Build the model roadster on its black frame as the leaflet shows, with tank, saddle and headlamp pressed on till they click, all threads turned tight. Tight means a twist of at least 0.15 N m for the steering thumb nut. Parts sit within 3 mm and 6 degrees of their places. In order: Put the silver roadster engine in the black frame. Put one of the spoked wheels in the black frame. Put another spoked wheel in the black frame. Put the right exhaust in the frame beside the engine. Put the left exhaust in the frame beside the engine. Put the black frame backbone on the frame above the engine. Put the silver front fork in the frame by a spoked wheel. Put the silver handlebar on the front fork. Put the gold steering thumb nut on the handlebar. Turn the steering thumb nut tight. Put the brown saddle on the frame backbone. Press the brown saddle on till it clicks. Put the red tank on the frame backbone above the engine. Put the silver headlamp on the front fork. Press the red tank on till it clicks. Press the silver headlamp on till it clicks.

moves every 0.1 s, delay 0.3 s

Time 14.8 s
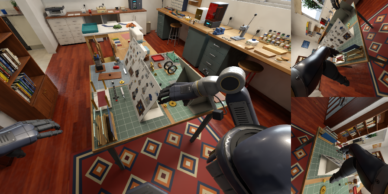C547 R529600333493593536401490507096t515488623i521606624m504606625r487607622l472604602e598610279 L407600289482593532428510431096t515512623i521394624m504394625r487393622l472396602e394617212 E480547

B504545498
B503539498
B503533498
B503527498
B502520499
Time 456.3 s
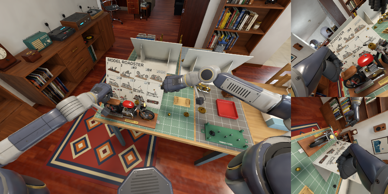C552 R527621352491591541400491497000t521544580i517548625m506543574r490540567l478539560e612573284 L449620345506592540466539414000t521456581i517452625m506457575r490460567l478461560e375592253 E495552

hold
R501497493 L491495497
R504492484 L482487492
R506488476e514492471 L474481488
R507486471 L470478486
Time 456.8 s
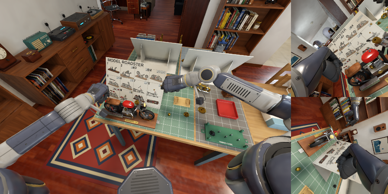C552 R527620350491591541400491497000t521544580i517548625m506543574r490540567l478539560e612572283 L445620345502591542467540415000t521456581i517452625m506457575r490460567l478461560e374591249 E495552

R508485470 L469477486
R508485470 L470478488
R507485471e511494459 L476482491
R507486473e508491461 L482488494
R505489479e506496465 L490495498
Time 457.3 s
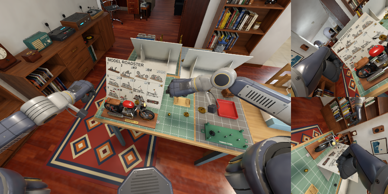C552 R532613337491590542400491497000t521544580i517548625m506543574r490540567l478539560e617569272 L432608338502590543467541415000t521456581i517452625m506457575r490460567l478461560e369576238 E495552

R503493486
R500497494
hold
R498502502 L497502501
hold
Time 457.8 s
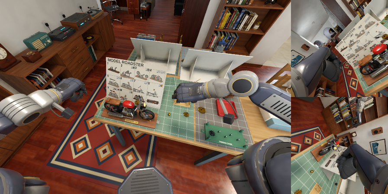C552 R535606324491590542400491497000t521544580i517548625m506543574r490540567l478539560e621565258 L426604336502591542467540415000t521456581i517452625m506457575r490460567l478461560e367563231 E495552

hold
Lt499499508i499491503m500500504
Lt498508529i499472505m499498521r500501513l500502505
Lt495532542i501457503m498478542r499492537l500500526
Lt495551533i503453498m498445544r498456553l497475546
